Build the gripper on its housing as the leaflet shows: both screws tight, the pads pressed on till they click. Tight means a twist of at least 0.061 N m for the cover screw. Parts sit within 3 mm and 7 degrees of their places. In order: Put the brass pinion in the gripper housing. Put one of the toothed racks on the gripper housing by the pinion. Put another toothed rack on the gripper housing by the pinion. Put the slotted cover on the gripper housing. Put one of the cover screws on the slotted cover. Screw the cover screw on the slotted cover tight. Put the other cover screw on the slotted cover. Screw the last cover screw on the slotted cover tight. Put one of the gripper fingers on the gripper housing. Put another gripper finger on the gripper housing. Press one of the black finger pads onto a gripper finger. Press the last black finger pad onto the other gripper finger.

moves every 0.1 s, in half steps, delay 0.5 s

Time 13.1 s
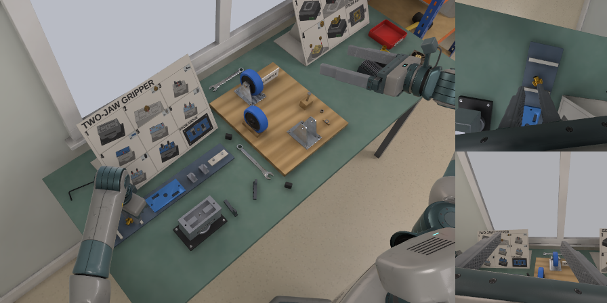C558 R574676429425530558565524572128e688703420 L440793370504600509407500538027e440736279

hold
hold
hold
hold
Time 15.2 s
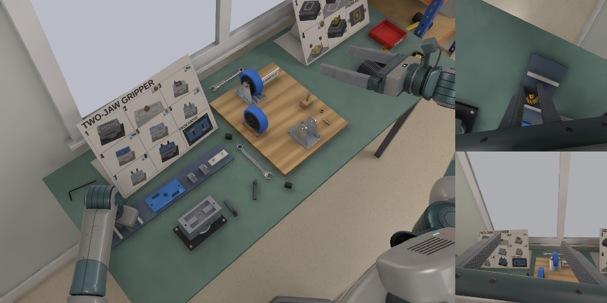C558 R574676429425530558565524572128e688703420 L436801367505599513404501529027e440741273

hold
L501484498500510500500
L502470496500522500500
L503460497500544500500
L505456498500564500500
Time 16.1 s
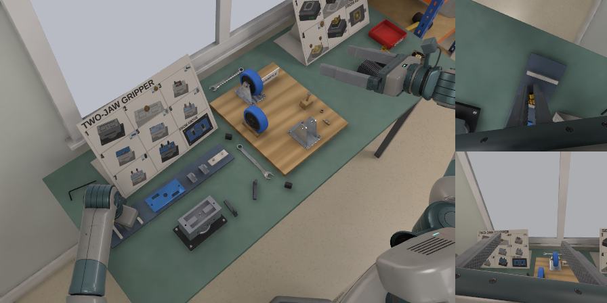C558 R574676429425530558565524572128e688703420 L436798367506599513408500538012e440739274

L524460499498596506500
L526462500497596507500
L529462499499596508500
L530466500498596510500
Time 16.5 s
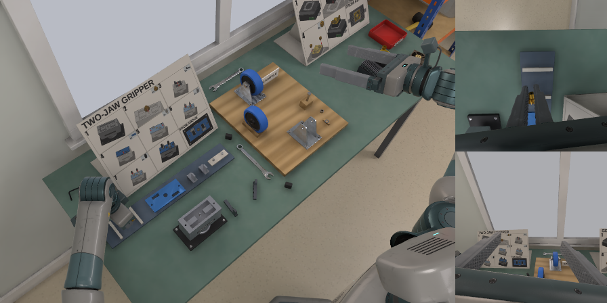C558 R574676429425530558565524572128e688703420 L438792367510599508433500574012e439734277

L532466500501596513500
L535470499502596516500
L537470500504596517500
L539472499506594518500
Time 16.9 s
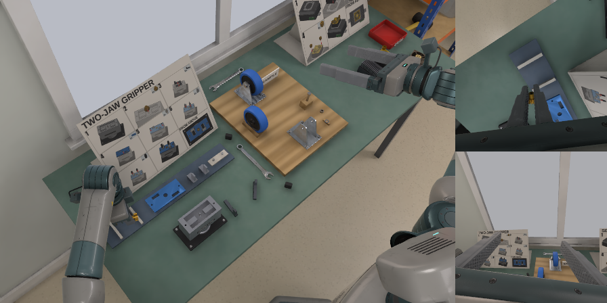C558 R574676429425530558565524572128e688703420 L442786367509600502478500598012e439730281

L541472500510594517500
L543472500516592519500
L545474501520592519500
L547476502524590521500
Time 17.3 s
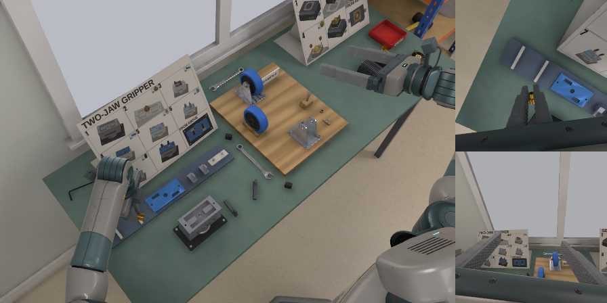C558 R574677429425530558565524572128e688703420 L447781368501600500529500596012e439726283

L551476502529590519500
L555476503536588517500
L558478502544584514500
L562478502549580512500
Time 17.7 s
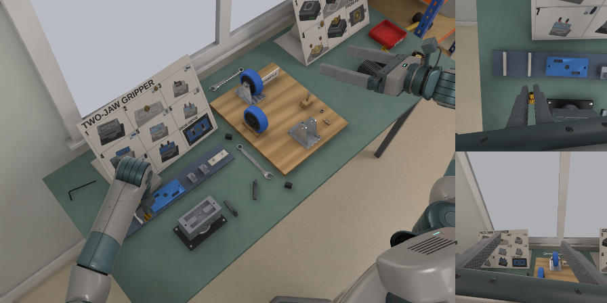C558 R574677429425530558565524572128e688703419 L453777368492599508571500571012e438724281

L564476503558576507500
L568476502564572503500e497542371
L574476504571566495500e504548363
L576476503577558491500e514556361
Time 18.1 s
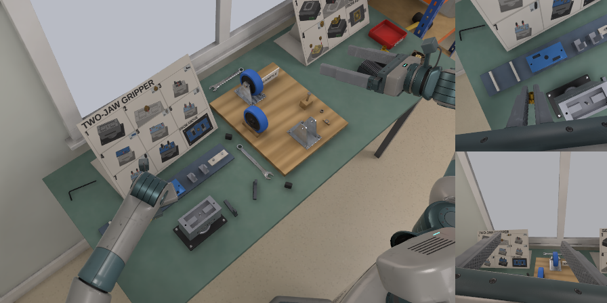C558 R574677429424530558565524572128e688703419 L461774369491595529595500531012e436725271

L581478503583548482500e523564365
L583478504587540477500e531570377
L583486504587530473500
L579494502585520472500
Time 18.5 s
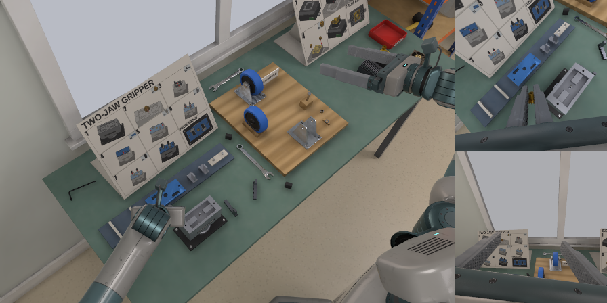C558 R574676429424530558565524572128e688703419 L471771370505581558600499491012e435730253

L565508501569510474500
L546520499551504480500
L527522498531500487500
hold
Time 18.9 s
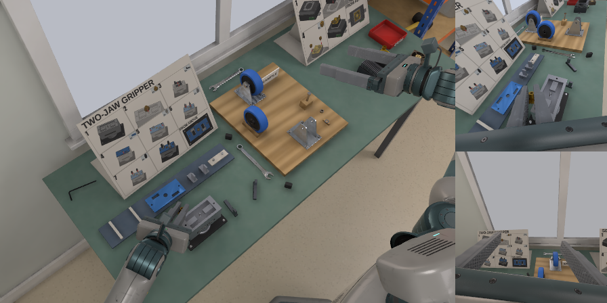C558 R574676429425530558565524572128e688703420 L484769371529549582594499467012e439740235

hold
hold
hold
hold
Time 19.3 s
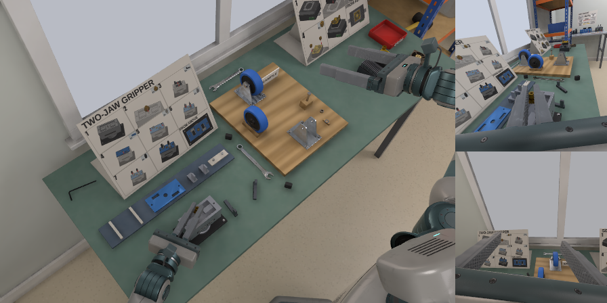C558 R574676429425530558565524572128e688703420 L492770371537517591593500462012e444750229

hold
hold
hold
L501500498
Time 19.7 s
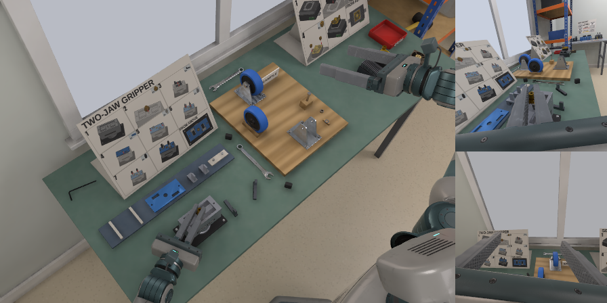C558 R574676429425530558565524572128e688703420 L493772371537514592593500462012e444751228

L501504498500502500500
L503510499
L501512498
L503514499
L501512498
L501514498
L501514498
L501514498
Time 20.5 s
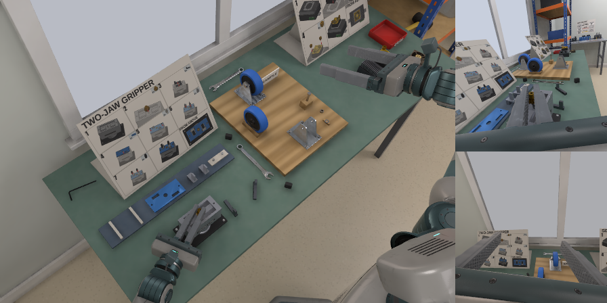C558 R574676429425530558565524572128e688703420 L493773371538514591592500462012e443749230

L501512498
L501508498
hold
L501502498
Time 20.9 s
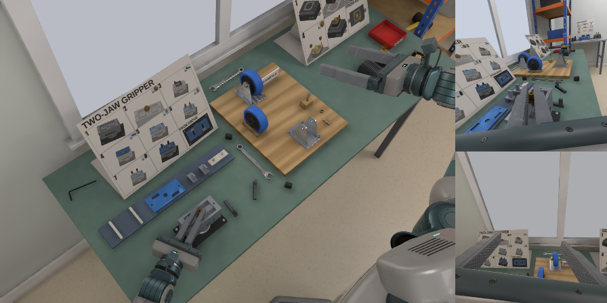C558 R574676429425530558565524572128e688703420 L493775371538514591592500462012e442748231

hold
hold
hold
L501500498500500500515
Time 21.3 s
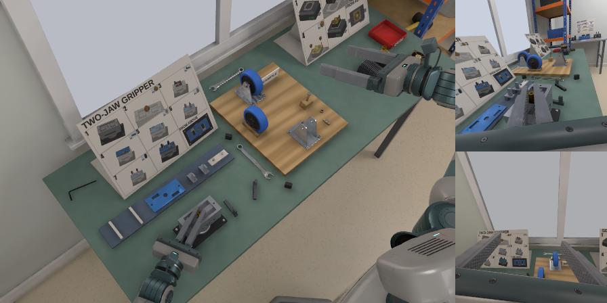C558 R574676429425530558565524572128e688703420 L493777371538514591592500462012e442748231

L501500498500500500509
hold
hold
hold
hold
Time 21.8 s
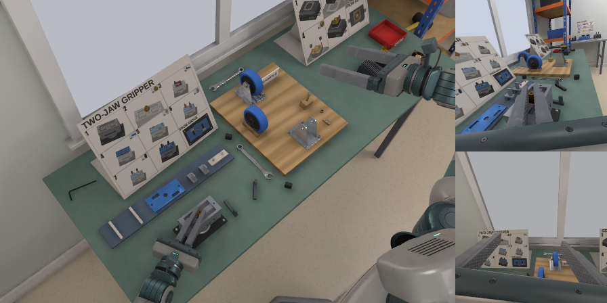C558 R574676429425530558565524572128e688703420 L493777371538514591592500462026e442748231

L506476502495500502500
L514458508487500505500e526554494
L528454520477498510500e537582515
L540466534466494514500
L544478544458490517500
L555488544451482519504e513546637
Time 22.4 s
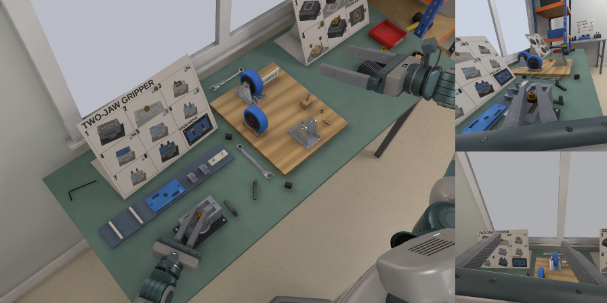C558 R574676429425530558565524572128e688703420 L493777372538514591592500462021e442748231

L571496533445472518500e504514675
L586502518441462517500e503484709
L594506493443448513500e511464730
L592512471446436510500e529450745
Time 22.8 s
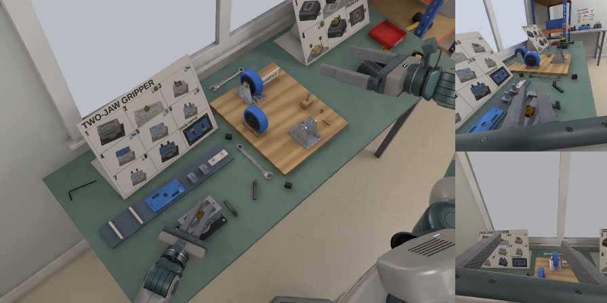C558 R574676429425530558565524572128e688703420 L499772376536530588593499462021e447760237

L580532459455424505500e564474734
L565556458462414502503e590490717
L548578463472410499500e599498686
L531588472481408499494e596494656
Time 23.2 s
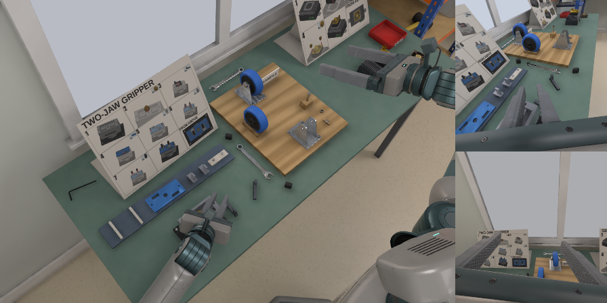C558 R574676429425530558565524572128e688703420 L511772380519558579597498478025e448761265

L515584480487418499500e578484621
L507572488494434500500e555466596
L501548492496456500500e531462567
Le516470539
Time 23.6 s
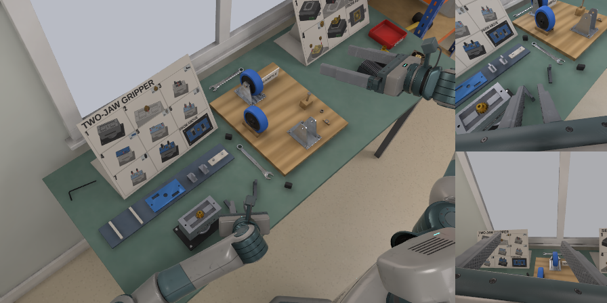C558 R574677429425530558565524572128e688703420 L523779375488574566598498519028e458758298

L498510495498488499500
L500502496
hold
hold
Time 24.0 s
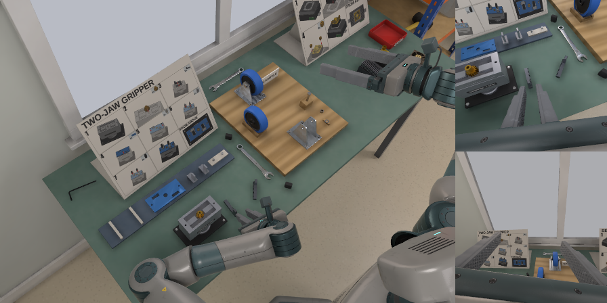C558 R574677429425530558565524572128e687703420 L525791373465577554584500555022e468755315

L492504508e490478504
L483510519e480458507
L472520532e471440508
L466526540e472438506
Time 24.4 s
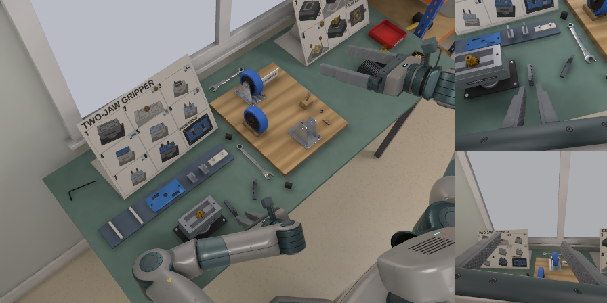C558 R574676429425530558565524572128e687703420 L525792373463577551581500559022e469753317

L470530537e477448503
L474526531e482460501
L483516519e488474502
L490508509
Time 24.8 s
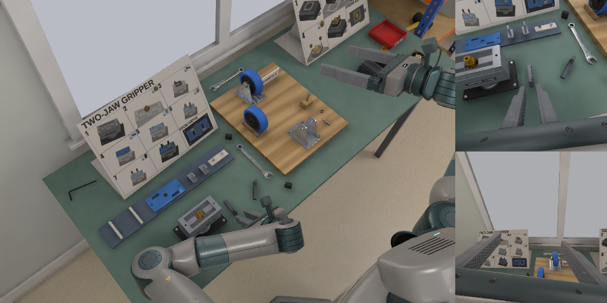C558 R574677429425530558565524572128e687703420 L523793375463577551581500559022e467748318

L497502503500502500500
L498500499
hold
hold
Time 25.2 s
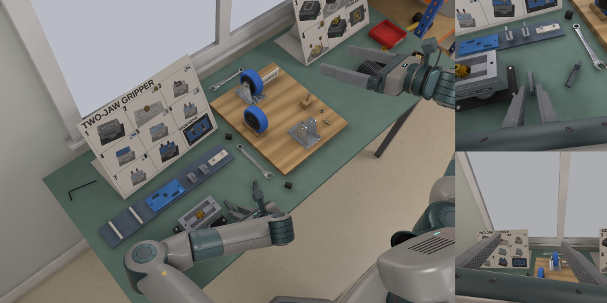C558 R574677429425530558565524572128e687703420 L519798381463577551581500559022e464741318

hold
L501498498500500500478
hold
hold
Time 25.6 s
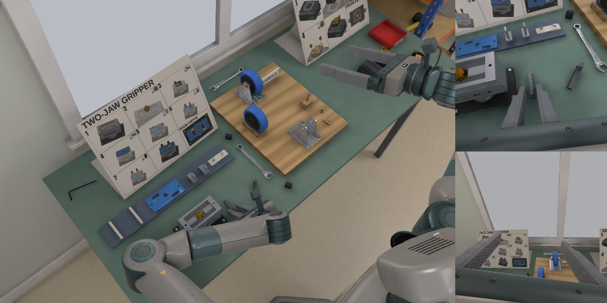C558 R574677429425530558565524572128e687703420 L518798382463577551581500558022e464741318

hold
hold
hold
L499478497500506500500e491464505
L499454497500516500500e475428503
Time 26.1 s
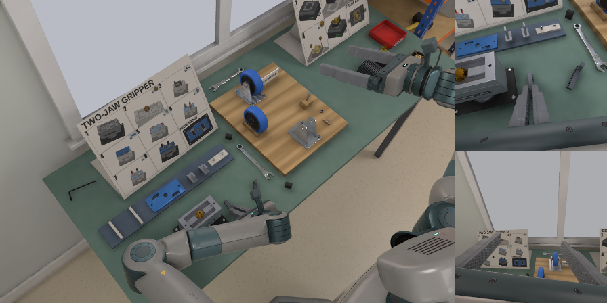C558 R574677429425530558565524572128e687703420 L518798382463578551581500558007e464741318

L497422497500536500500e447396481
L495402496500556500500e425380450
L490390492501570498500e407388410
L482386491501580498500
L473390487501586498500
L462398482500588500500
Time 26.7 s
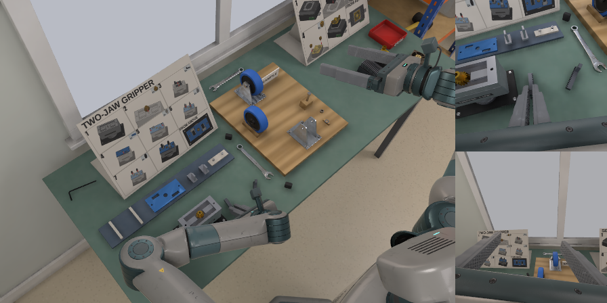C558 R574677429425530558565524572128e687703420 L518793382466577554585500553007e461733319

L449416477503584499500e425400331
L437434474503580499500
L431456474503572497500
L430476476503566497500
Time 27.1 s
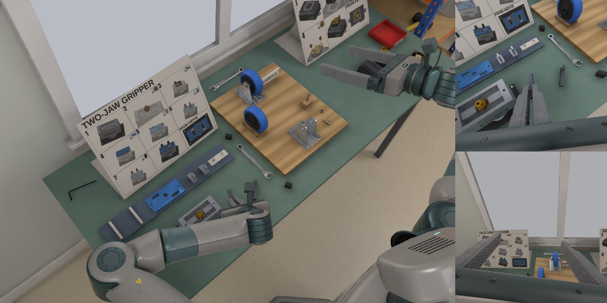C558 R574676429424530558565524572128e687703420 L516778381489578562599501517007e447715304

L430492476503558497500
L432504476503554499500
L429510477503552499500
L430516476502552501500e492540458
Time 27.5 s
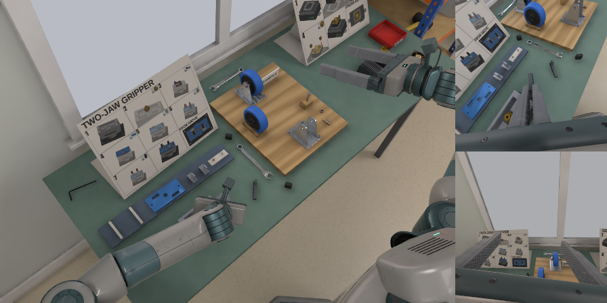C558 R574676429424530558565524572128e688703420 L508767377516579560596501473007e436701279

L435520475503548499500e493564465
L443528475503540499500e495572470
L456528480503530499500e497558481
L474520485e499538491
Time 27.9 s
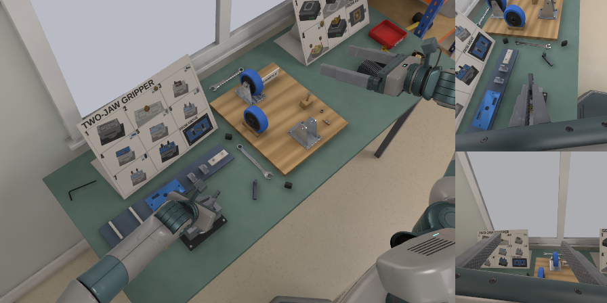C558 R574676429425530558565524572128e688703420 L497767374534578552584500446007e434697265

hold
hold
L499498497
hold
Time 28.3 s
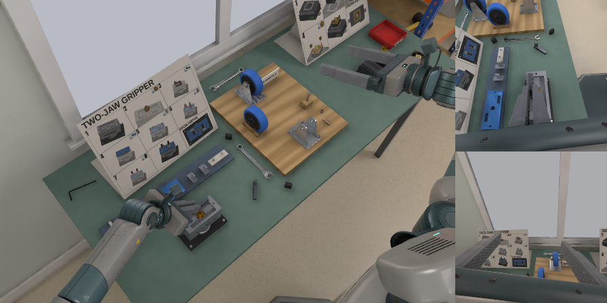C558 R573677429425530558565524572128e688703420 L488771370546577544570500428007e433707260

hold
L499500497
L499502497
L499506497
L499508497
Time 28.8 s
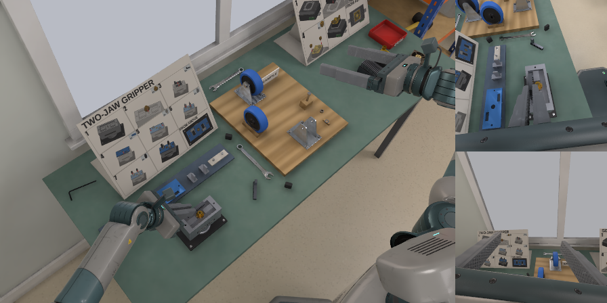C558 R574676429425530558565524572128e688703420 L486773370547577542567500426007e433709259

L499512497
L501514498
L501514498
L502516496
L501498498
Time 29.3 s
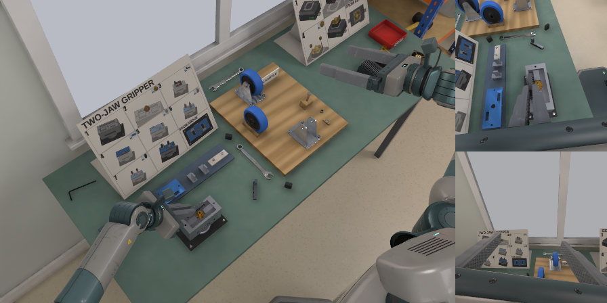C558 R574676429425530558565524572128e688703420 L486774369547577542567500426007e433709259

hold
hold
hold
hold
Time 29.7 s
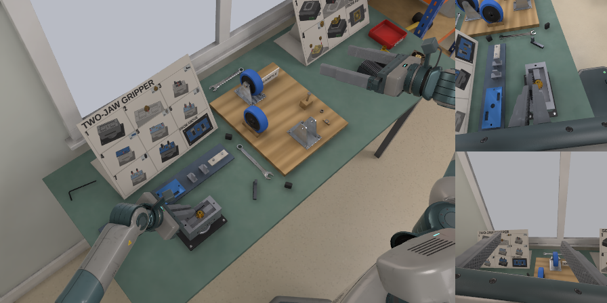C558 R574676429425530558565524572128e688703420 L486775370547577543567501426007e433710259

hold
hold
L502500496
L502502496
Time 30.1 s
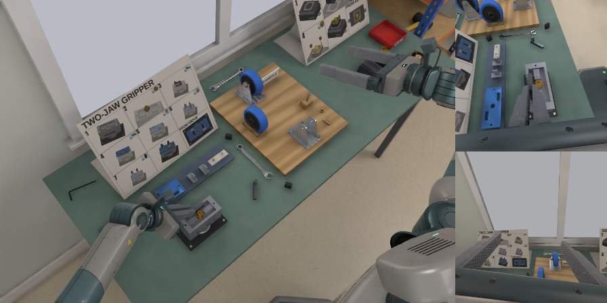C558 R573677429425530558565524572128e688703420 L486774370547577542567500426007e433710259

L502506496
hold
L501504498
hold
L500504496
L501504498
hold
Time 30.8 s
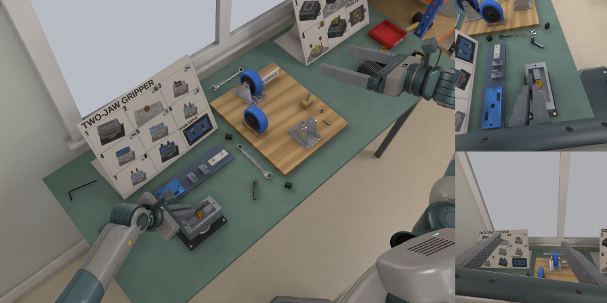C558 R574676429425530558565524572128e688703420 L486775370547577543567501426007e433710259

L503502497
hold
L502504494
L500504494
L500504496
L500502496
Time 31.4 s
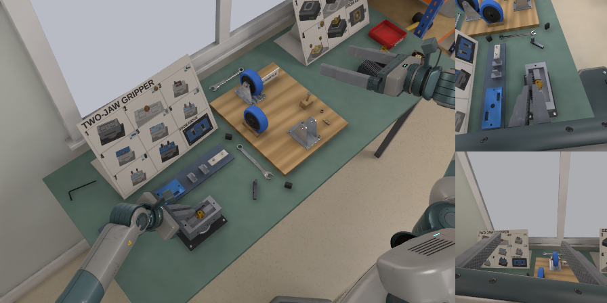C558 R574676429425530558565524572128e688703420 L486775370547577543567500426007e433710259

hold
L501498498
L501500498
L501504498
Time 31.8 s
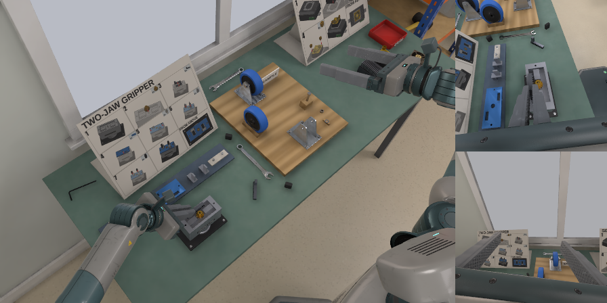C558 R574677429425530558565524572128e688703420 L486775369547577542567500426007e433710259

L501506498
L501506498
L501506498
L501506498
L502506496
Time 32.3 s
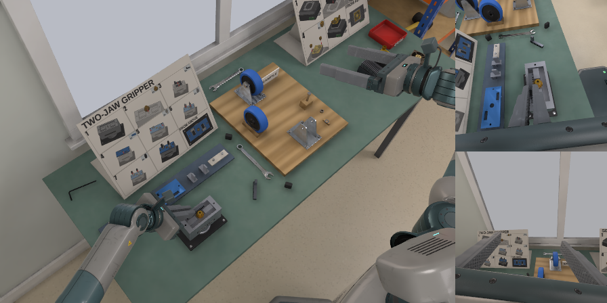C558 R574676429425530558565524572128e688703420 L486775369547577542567500426007e433711259

L501506498
hold
L501506498
L501508498
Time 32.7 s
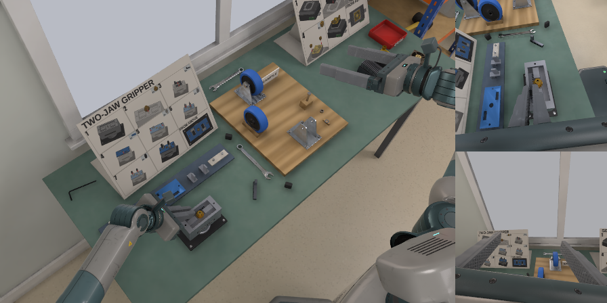C558 R574676429425530558565524572128e688703420 L486777369547577542567500426007e433711259

hold
L502506496
L502504496
hold
L502504496498502499500
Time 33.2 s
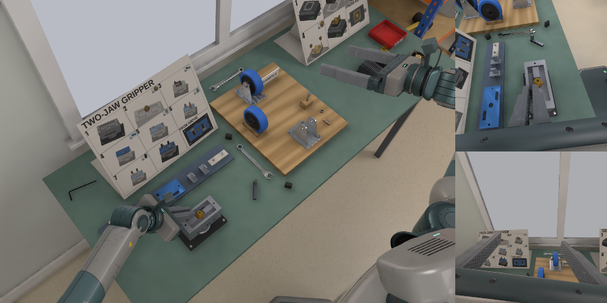C558 R574676429425530558565524572128e688703420 L486777369547577543567500426007e433712259

L501498498500500500500
hold
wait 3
L501498498500500500515
L501498498500500500509
